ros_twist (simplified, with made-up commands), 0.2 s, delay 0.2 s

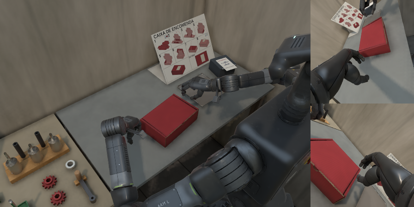R 462 -99 985, 39 12 -91, 82 42 40, 28, tips 16 28 123, 23 70 125, 6 71 124, -10 40 65, -21 39 58. L 444 242 962, 4 -7 -100, -54 84 -8, 49, tips 14 -15 124, 24 -79 125, 6 -79 125, -10 -41 66, -21 -39 60. Base. Camera -142 593 1838, 55 -44 -71, -63 -78 0

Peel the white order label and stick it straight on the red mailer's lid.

right_twist: {linear: {x: 0.000, y: 0.000, z: 0.000}, angular: {x: 0.00, y: 0.00, z: 0.00}}
right_gripper: {position: 0.036}
right_thumb: {thumb_x: 0.000, thumb_y: 0.000, thumb_z: 0.000}
right_index: {index_x: 0.000, index_y: 0.000, index_z: 0.000}
right_middle: {middle_x: 0.000, middle_y: 0.000, middle_z: 0.000}
right_ring: {ring_x: 0.000, ring_y: 0.000, ring_z: 0.000}
right_little: {little_x: 0.000, little_y: 0.000, little_z: 0.000}
left_twist: {linear: {x: 0.000, y: 0.000, z: 0.000}, angular: {x: 0.00, y: 0.00, z: 0.00}}
left_gripper: {position: 0.052}
left_thumb: {thumb_x: 0.000, thumb_y: 0.000, thumb_z: 0.000}
left_index: {index_x: 0.000, index_y: 0.000, index_z: 0.000}
left_middle: {middle_x: 0.000, middle_y: 0.000, middle_z: 0.000}
left_ring: {ring_x: 0.000, ring_y: 0.000, ring_z: 0.000}
left_little: {little_x: 0.000, little_y: 0.000, little_z: 0.000}
cmd_vel: {linear: {x: 0.000, y: 0.000}, angular: {z: 0.00}}
